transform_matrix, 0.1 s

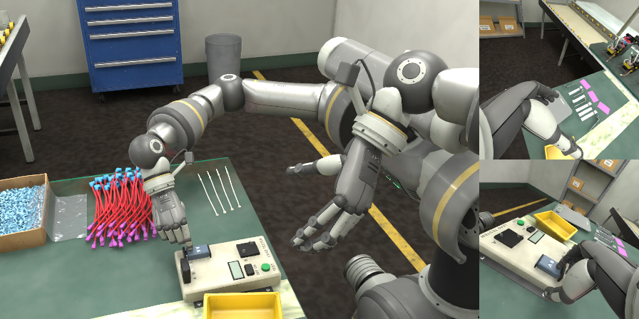R 687 -120 63, -26 3 -96, 5 100 1, 22, tips 13 15 104, 13 62 106, 5 36 62, -8 34 55, -18 33 50. L 602 208 363, 61 -48 -63, -25 -87 42, 81, tips 13 10 103, 18 -89 104, 3 -89 105, -11 -90 102, -24 -88 86. Camera 809 627 706, -26 -82 -51, -95 30 0
right matrix: -0.964 0.045 -0.261 0.687 0.040 0.999 0.026 -0.120 0.262 0.015 -0.965 0.063; gripper: 0.022; thumb: 0.013 0.015 0.104; index: 0.013 0.062 0.106; middle: 0.005 0.036 0.062; ring: -0.008 0.034 0.055; little: -0.018 0.033 0.050
left matrix: 0.752 -0.252 0.610 0.602 0.097 -0.872 -0.480 0.208 0.652 0.420 -0.631 0.363; gripper: 0.081; thumb: 0.013 0.010 0.103; index: 0.018 -0.089 0.104; middle: 0.003 -0.089 0.105; ring: -0.011 -0.090 0.102; little: -0.024 -0.088 0.086

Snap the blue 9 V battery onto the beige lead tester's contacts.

right matrix: -0.963 0.047 -0.265 0.686 0.048 0.999 0.003 -0.118 0.265 -0.010 -0.964 0.067; gripper: 0.024; thumb: 0.012 0.015 0.104; index: 0.010 0.068 0.106; little: -0.018 0.033 0.049
left matrix: 0.750 -0.253 0.611 0.603 0.097 -0.872 -0.481 0.207 0.654 0.420 -0.629 0.364
